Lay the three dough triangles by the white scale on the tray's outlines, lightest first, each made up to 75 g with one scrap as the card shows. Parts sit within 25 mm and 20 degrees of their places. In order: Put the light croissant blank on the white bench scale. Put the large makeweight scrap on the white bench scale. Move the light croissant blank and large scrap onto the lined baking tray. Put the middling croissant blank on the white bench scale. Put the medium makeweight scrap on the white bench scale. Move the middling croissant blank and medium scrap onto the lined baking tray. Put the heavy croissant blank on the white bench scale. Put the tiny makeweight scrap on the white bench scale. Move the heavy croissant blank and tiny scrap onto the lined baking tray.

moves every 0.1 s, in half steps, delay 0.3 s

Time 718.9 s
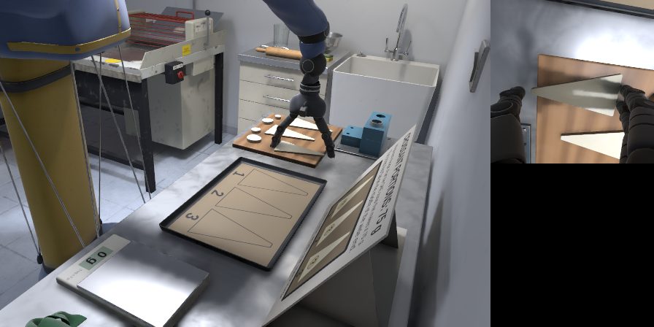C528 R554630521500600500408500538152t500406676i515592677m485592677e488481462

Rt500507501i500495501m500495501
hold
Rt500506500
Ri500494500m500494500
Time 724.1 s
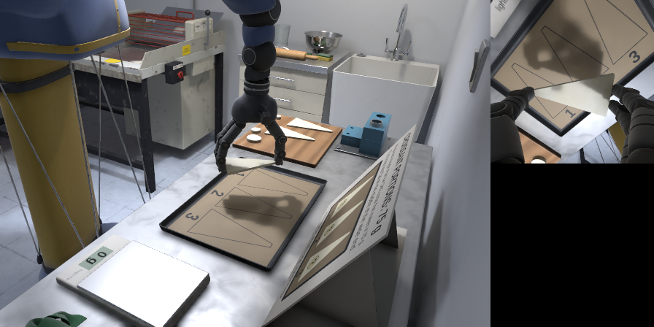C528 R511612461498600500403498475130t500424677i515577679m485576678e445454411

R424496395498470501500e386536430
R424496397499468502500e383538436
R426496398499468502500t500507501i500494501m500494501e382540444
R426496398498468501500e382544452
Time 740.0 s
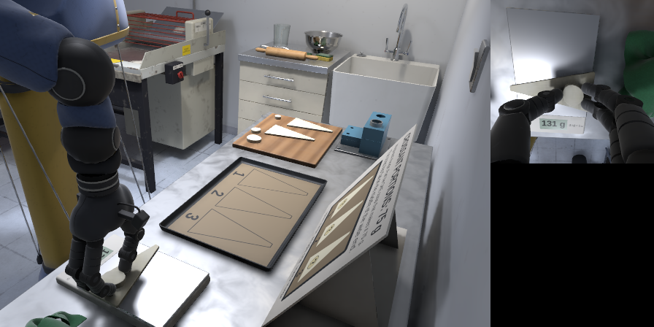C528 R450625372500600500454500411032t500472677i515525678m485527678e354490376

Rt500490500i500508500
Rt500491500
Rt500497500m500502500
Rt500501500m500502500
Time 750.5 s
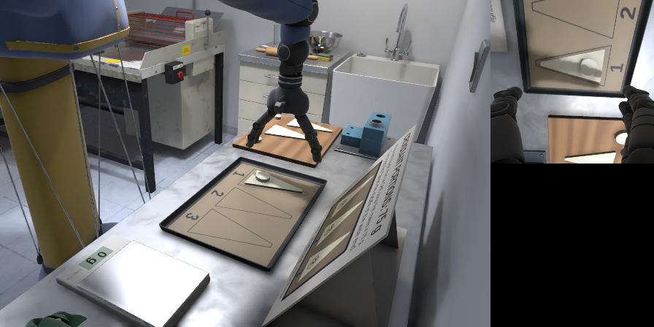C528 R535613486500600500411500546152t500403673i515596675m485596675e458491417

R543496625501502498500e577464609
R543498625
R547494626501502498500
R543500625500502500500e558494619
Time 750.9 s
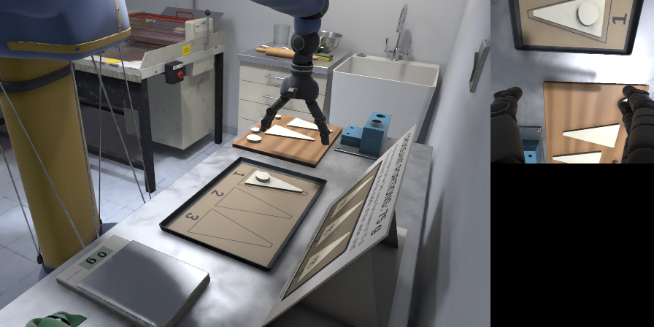C528 R546613512499600500412499547152t500403673i515596675m485596675e474492437

R546496624e554486624
R545496626501502498500
R543498627
R543500625501502498500
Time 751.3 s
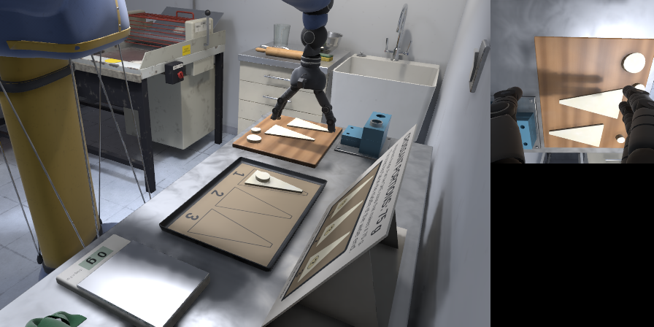C528 R555613535499600500413499549152t500403673i515596675m485596675e488487461

R540514614
R531542593
R519558561
R509554527
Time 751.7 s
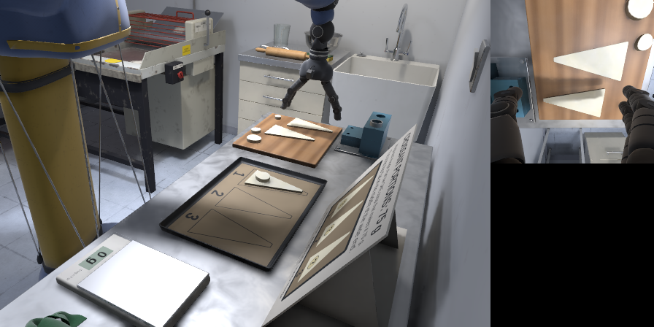C528 R566613564499600500413499550152t500403673i515596675m485596675e496488487

R501534504
R498512499
hold
hold
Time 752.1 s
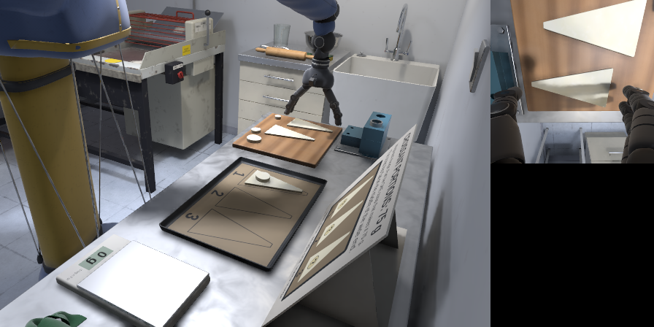C528 R570624574499600500414499550152t500403673i515596675m485596675e498497505

hold
R499510496500502500500t500499500m500501500
R498520491
R498524491501500502500e498514508
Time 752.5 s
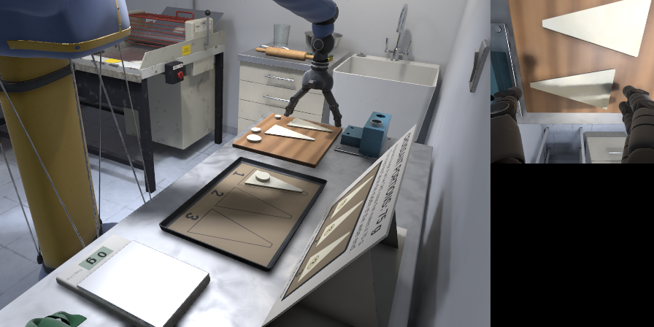C528 R570625574500600500413500550152t500403673i515596675m485596675e498498504

R499518498e499510512
R498510501500500500500e501512513
R497502503
hold
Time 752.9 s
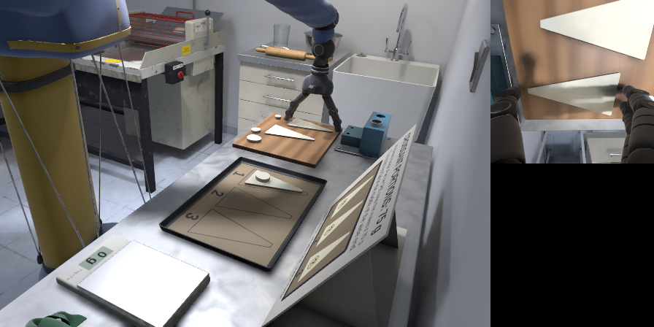C528 R570629573499600501414498550152t500402673i515596675m485597675e498500504

Rt500506503i500496502m500493503
Ri500495502m500492503
Rt500505503i500495503
hold
Rt500503501i500496501m500497501
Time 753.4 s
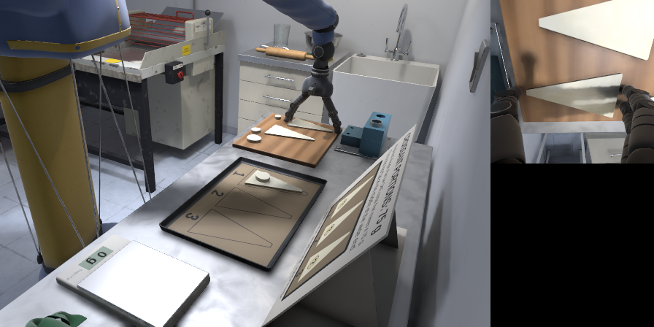C528 R570630573499600501414499551152t500403674i515595675m485595676e498501505

Rt500504501
Rt500502501i500498501m500496502
Rt500505502i500497502m500495502
hold
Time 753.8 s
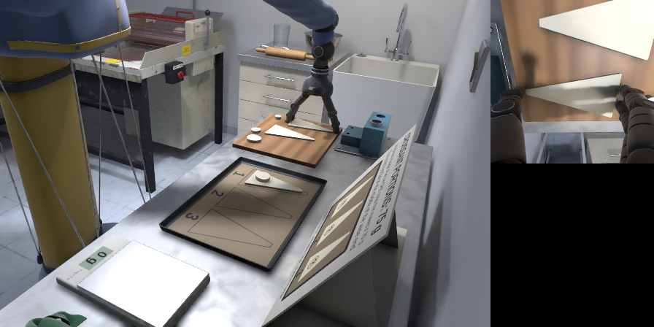C528 R570630573499600500414499551152t500407676i515590678m485590678e498501505

Rt500506503i500496501m500495501
hold
R500498508500490500500
R502498515500478500500
R502498523500470500500t500506502
R504500526499466502500
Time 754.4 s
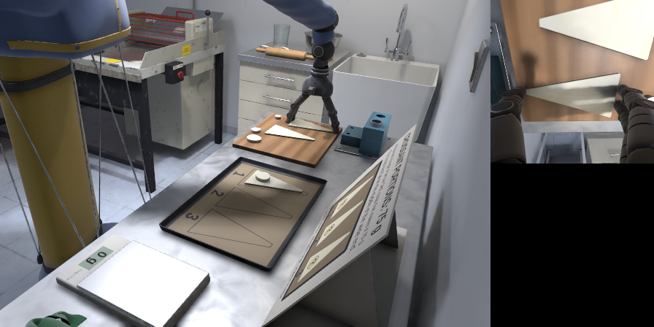C528 R570630573499600500414499551152t500408677i515588679m485587678e498500505

R503500528499464502500
R503500528500462500500
R504500526500462500500
R504500526502464501500
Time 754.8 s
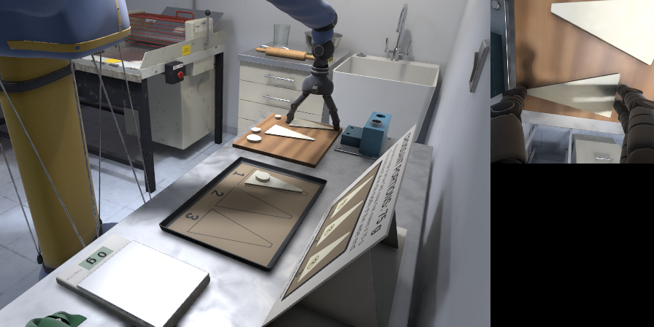C528 R571630576499600500406499533152t500409677i515587679m485587678e499499510

R502500523500470500500
R502498517500478500500
R501498511500486500500i500497501m500496501
hold
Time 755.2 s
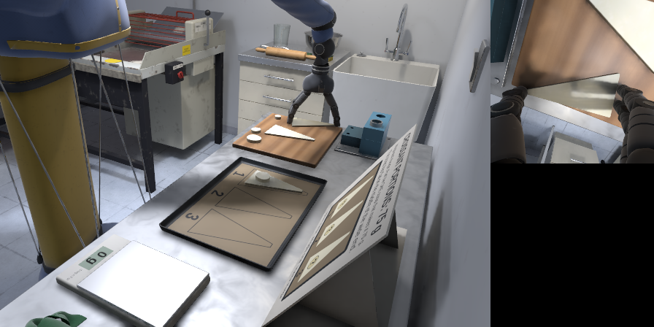C528 R572630582499600500400499507152t500410677i515587679m485587678e499497517

R498498501t500503501m500496501
Ri500497501m500496501
Rt500502501m500497501
Rt500501500i500499500m500499500
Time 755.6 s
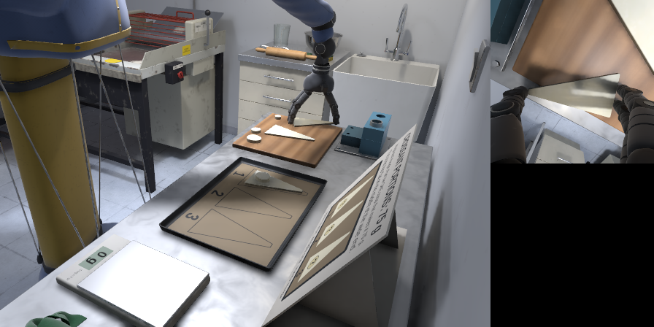C528 R573630584499600500400499495152t500411678i515587679m485586678e499496520

Rt500499500i500501500m500501500
Rt500498499i500503500m500503500
Rt500496498i500504499m500504500
Rt500495497i500505498m500504499
Rt500495498i500506497m500506497
Rt500497498
Rt500498499m500504498
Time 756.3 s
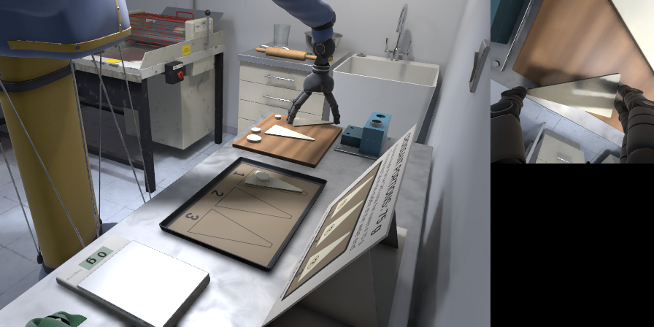C528 R573630584499600500400499495152t500408676i515590678m485590678e499496520

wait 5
R498498501
R499504502
R499508502499502502500
hold
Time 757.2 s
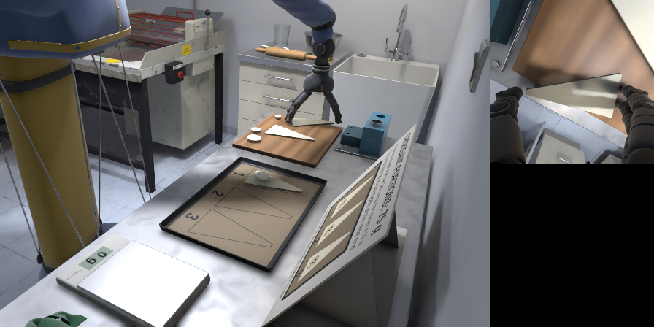C528 R573630584499600500400499495152t500403674i515595676m485595675e499496520

hold
R498500501
Rt500508503i500495503m500497502
Rt500509503i500494503m500496503
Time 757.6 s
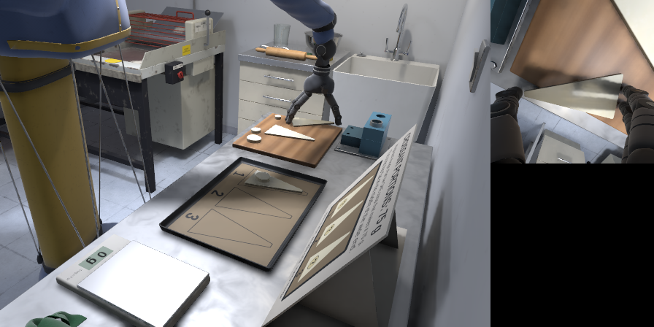C528 R573631584497600500400497496152t500403674i515596675m485596675e499498521

Rt500506502i500493503m500495503
Rt500496499i500492502m500493502
Rt500494498i500498501m500491502
Ri500501500m500494502
Rm500495501
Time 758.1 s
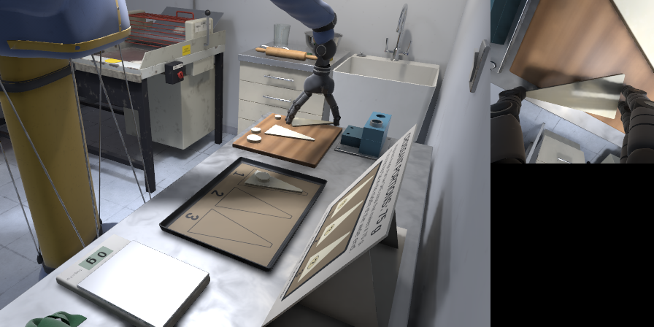C528 R573631584497600500400497496152t500410676i515594676m485595676e499498522

Ri500501499m500492501
Rm500492501
Rt500502501i500498500m500497501
Rt500510504i500495502m500495502
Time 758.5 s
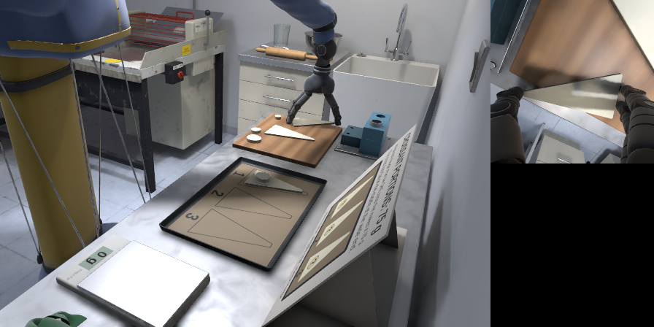C528 R573631584497600500400497496152t500404674i515593677m485591677e499498522

Rt500513506i500492504m500492504
Rt500514505i500490504m500488504
R497504503500500494500t500511504m500486505
R497508503501500490500i500492503m500485504
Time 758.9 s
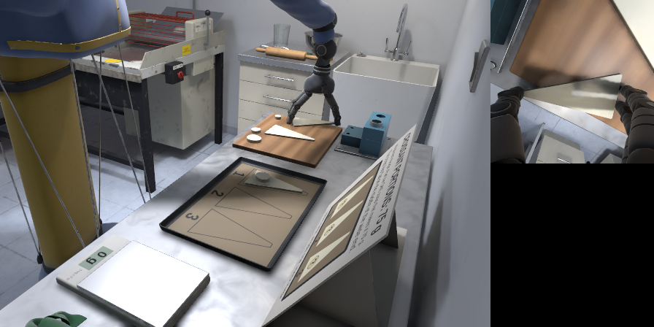C528 R573631584497600500400497496152t500407676i515592677m485589676e499498522

R497510503501500490500m500487504
Ri500491504
hold
hold
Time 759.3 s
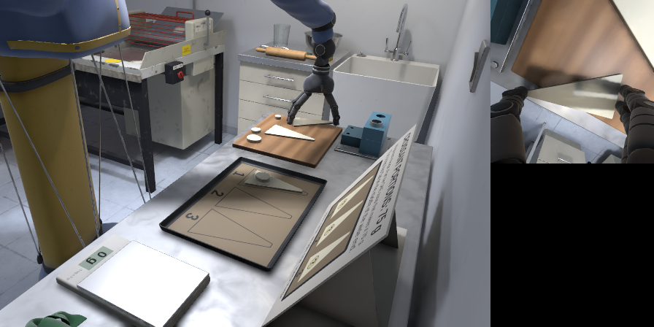C528 R573631584499600500400499496152t500411677i515591677m485589677e499497521

R498510501500500492500i500492503m500483505
R498508501t500505501
R499508502500500492500i500492503m500485504
R499506502500500494500i500491503m500486504
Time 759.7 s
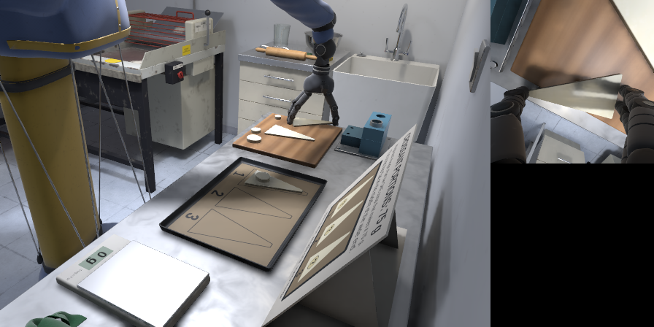C528 R573631584498600500400498496152t500414678i515590678m485589677e499498521

Rt500505501m500485504
R499504502502500494500m500484504
Ri500491503
R501502502m500484504
R501502502499500496500i500491503
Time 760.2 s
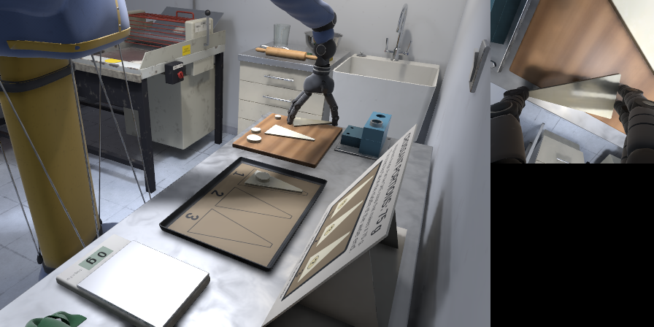C528 R573631584497600499400497496151t500415678i515589678m485587677e499498522

R501500502t500505501
R499492502
R499484502
R498474501t500507502i500496501
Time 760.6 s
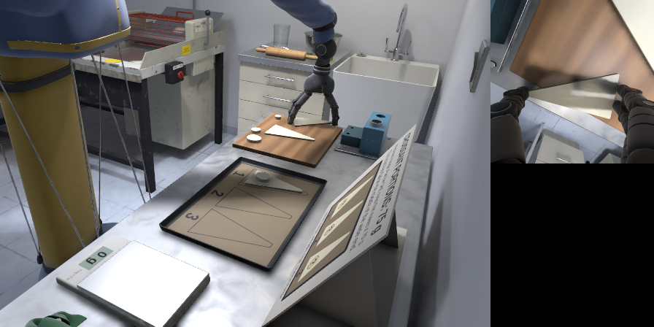C528 R573631584496600500400496496149t500415678i515587679m485584678e499498522

R498470501501500498500t500508502i500499500m500490502
R498476499
hold
Rt500508502i500498500m500489502
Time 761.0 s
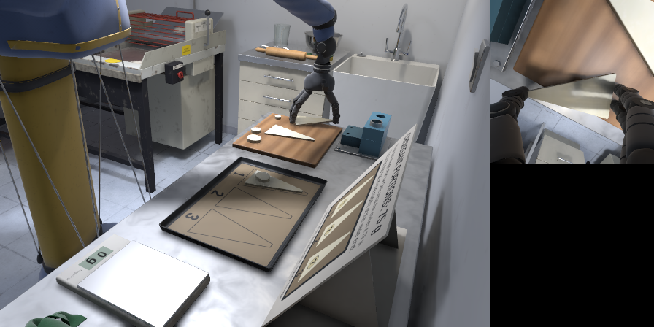C528 R573629584497600500400497496145t500414677i515582681m485581679e499496521

Ri500496501m500490502
hold
hold
R496478499
R493456494
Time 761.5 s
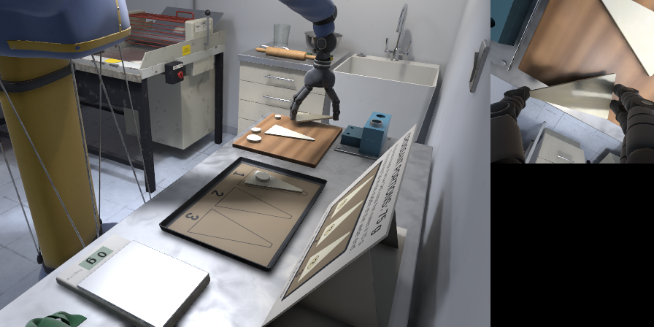C528 R573626584498600500400498496141t500416678i515581681m485579679e499494520

R481438470500496500500t500506501i500498500m500491501
R465434445500492500500
R449452412499488502500e495448393
R437478394501484502500i500498500e486458382
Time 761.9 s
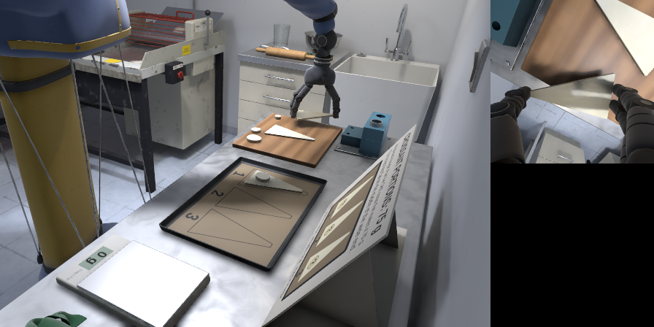C528 R573622583498600500400498496139t500417678i515580681m485578679e499491517

R431494385501482502500
R430498382499482504500
R431498385499482504500t500507501i500498500m500492501
R431500386499484504500
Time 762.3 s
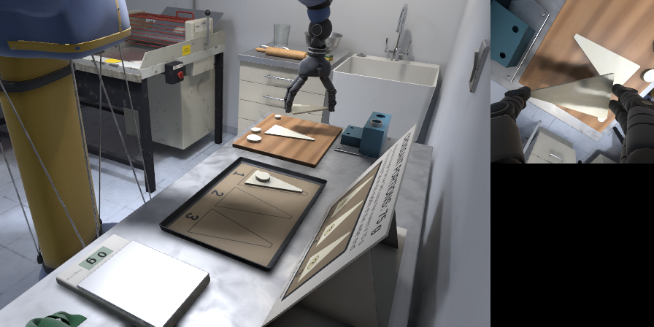C528 R563613568499600500401499488138t500418677i515579681m485577679e498480496

R431498386499484502500
R431498386499482502500t500507501i500497500m500491501e455480395
R431498385499482502500e450478398
R431496385499484504500e447480403
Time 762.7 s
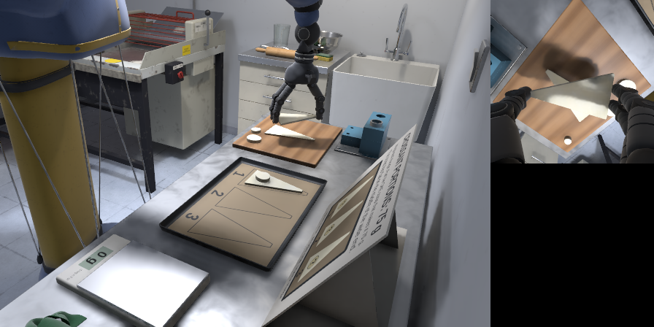C528 R549612543499600499403498475136t500418677i515578680m485577679e491474470

R431498386499484504500e443486404
R432498389499484502500e438484407
R433496387499482502500t500508501i500496500
R431496386499482502500
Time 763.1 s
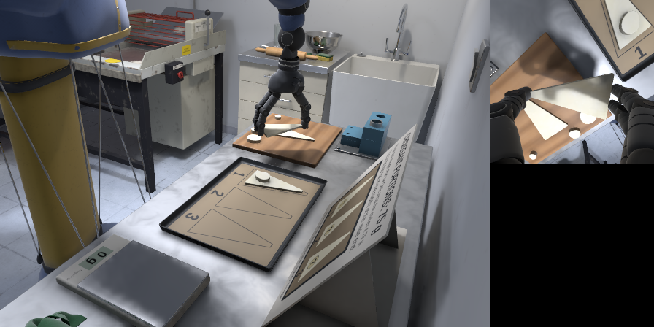C528 R535612519498600499407498463135t500419677i515577680m485576679e480469447

R433496387499484502500
R432498389499484502500e421490417
R432498389498484501500e419490423
R432494389498484501500e414492426
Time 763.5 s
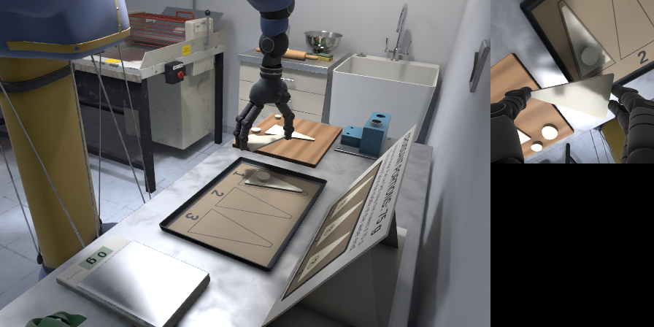C528 R522613498498600499412498453134t500420677i515576680m485576679e465466427

R433496387498484501500e408496426
R433496387499484502500t500508501i500496501m500491501e403498429
R431498386499484502500e401502435
R433496387498484501500e397502437
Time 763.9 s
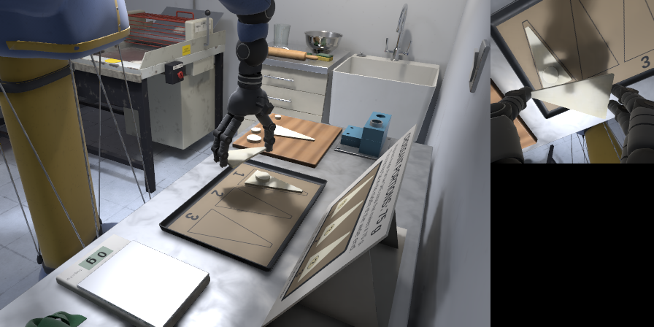C528 R506612471498600498419498441133t500420677i515576679m485575679e446463409

R433496387498482501500e395504443
R432494389498482501500e390506446
R432496389498484501500e387514449
R431496386498484501500e386518455
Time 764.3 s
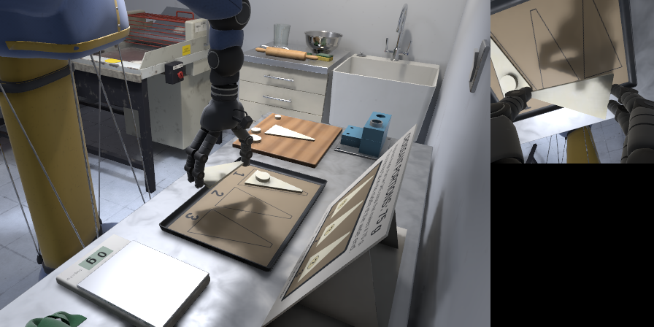C528 R491613446498600498427497432132t500421676i515575680m485575678e424463395

R432496389498484501500e388520462
R433496387498484501500e388522468
R433496387498484501500
R435498388498484501500
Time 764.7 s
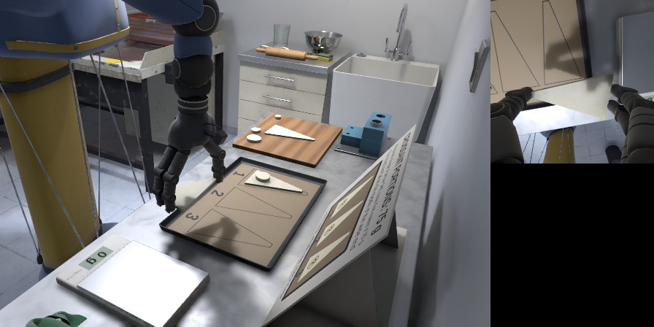C528 R477612423498600498436497423131t500421676i515575680m485574678e400465384

R436506392498484501500e385568480
R440516399498484501500e400572486
R451546421498490501500
R472568451498494499500
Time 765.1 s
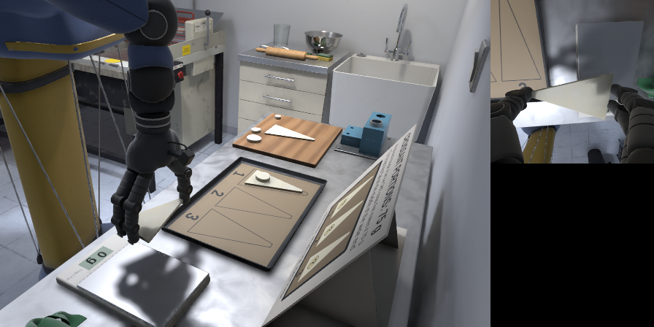C528 R463613399498600497446497416131t500421676i515575680m485574678e374472378

R491566481
R499546498t500506502m500494501e519516499
R501522504498500499500t500502500i500499500m500498500e513516499
Rt500499500i500501500m500501500e504506501
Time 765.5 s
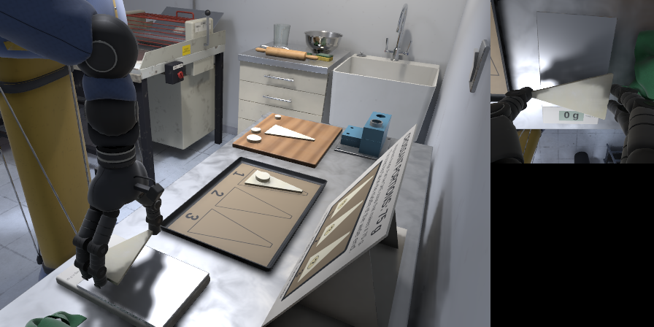C528 R453622382498600498453497412131t500421676i515575680m485574678e361482376

Rt500498500i500503500m500502500
Rt500498500i500504500m500504500
Rt500498500i500504500m500504500
Rt500493501i500512498m500512500
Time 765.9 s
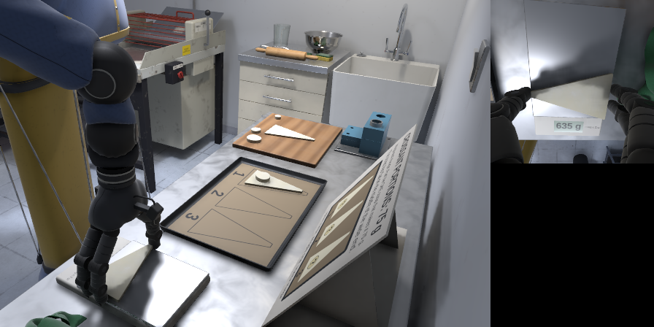C528 R453628381498600498454497411132t500420676i515575680m485574678e362485376

R499496504t500483496i500520493m500519496
Rt500486496i500515494m500517495
Rt500492497i500508497m500509496
hold
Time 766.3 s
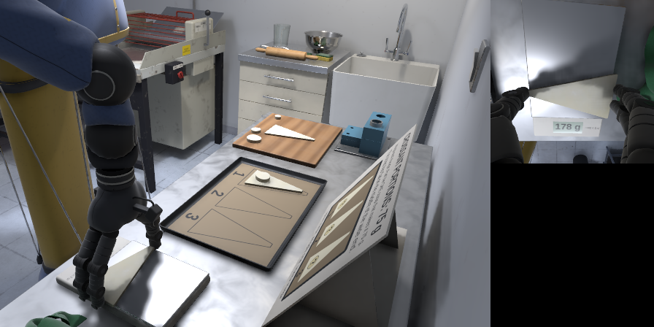C528 R452629381498600497454496411146t500414676i515583679m485582678e363484376

Rt500501500
hold
hold
Rm500499500
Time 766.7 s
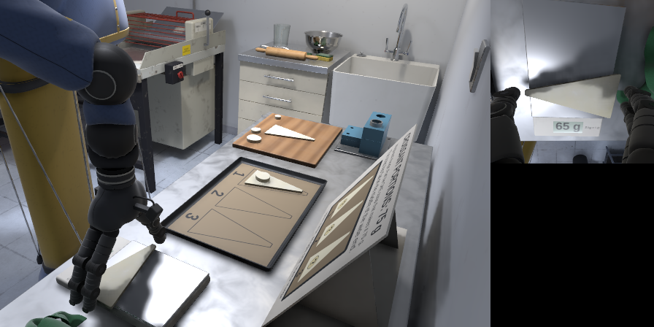C528 R452629381498600497454496411152t500400672i515598674m485598674e363484376

R499486504502500499500
R499474504505500497500
R499460504505500497500
R499450504
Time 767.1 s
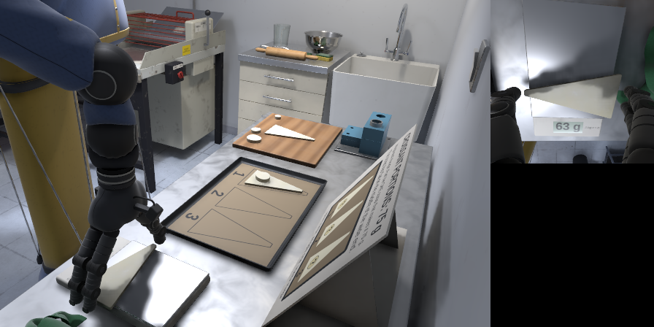C528 R452629381498600497454496411152t500401672i515598674m485598674e363484376

R499452504502500499500
R499462504
R498480501
Re504512501
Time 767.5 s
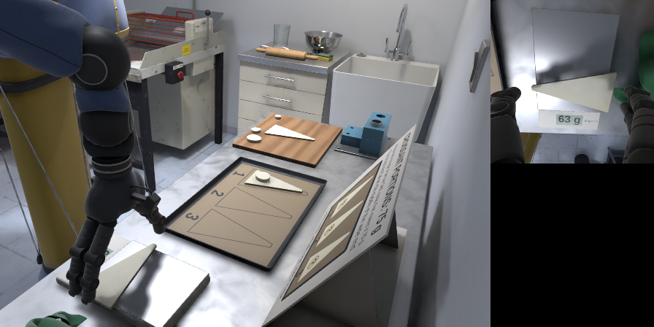C528 R453623381500600499454499411152t500401672i515598674m485597674e358485376

hold
Re504512501
hold
hold
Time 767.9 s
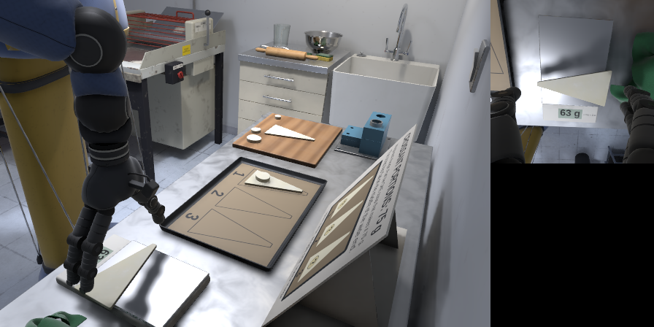C528 R453617381500600500454500411152t500401672i515598674m485597674e355485376

R499494504
R499494504
hold
hold
R507496527t500504503i500490504m500495503
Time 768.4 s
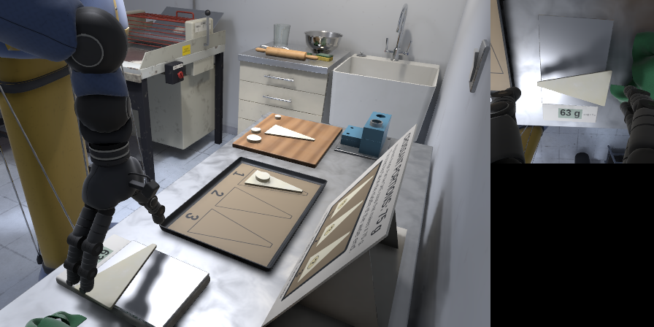C528 R453617382500600500454500411152t500401672i515598674m485597674e355486376

R517494554500498500500t500509505i500486504m500491505
R526494581t500510504i500488503m500491504
R532496599500498500500t500509502i500490501m500491502
R538494614500496500500i500488500m500487501
R540494622500496500500t500503500i500489500m500488500
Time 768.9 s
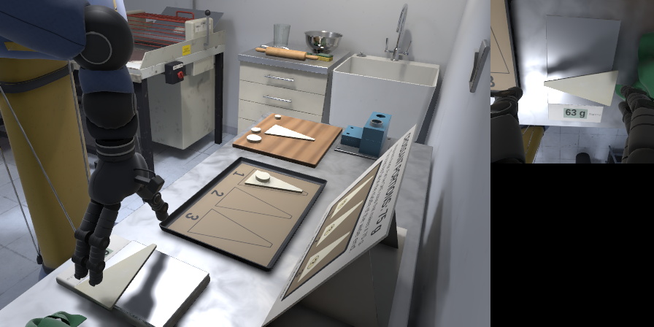C528 R455617387500600500454500411152t500405675i515589677m485593676e358485376

R541494625500496500500t500508500i500489500m500489500e579516506
R540494622t500510500i500489500m500490500
R542494629502496501500t500510500i500489500m500489500
R544494630t500509500i500489500m500489500
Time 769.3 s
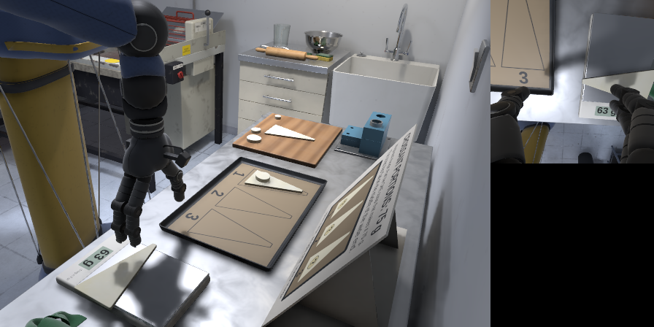C528 R463616409500600499456499410139t500414677i515574678m485578679e373482377

R544494623502496499500t500508500i500489500m500489500e602496527
R541494625502496499500t500508500i500489500m500489500e603494532
R542492623502496501500t500509500i500488500m500489500e606494536
R540494622500496500500t500510500i500488500m500489500e609500543
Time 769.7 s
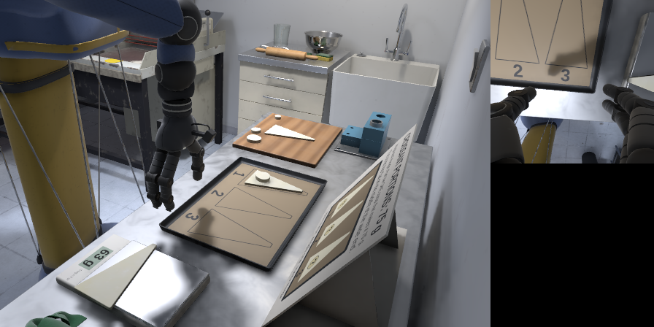C528 R472616434500600499458499409113t500427677i515561678m485564678e393484380

R542494623500496500500t500510500i500488500m500489500e609500550
R540496622t500510500i500488500m500488500e609506558
R542494623502496501500t500510500i500488500m500488500e604504561
R541494620t500510500i500494500m500488500e602504568
